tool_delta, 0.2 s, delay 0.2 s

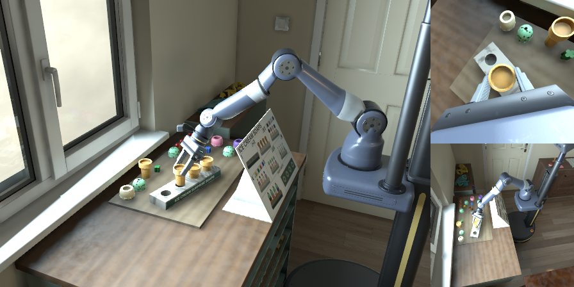R -117 782 1378, -51 82 -26, -45 0 89, 53. Base. Camera 900, 1 44 90, 100 -2 0

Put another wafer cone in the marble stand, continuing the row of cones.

R485500521500500500496 B500500500
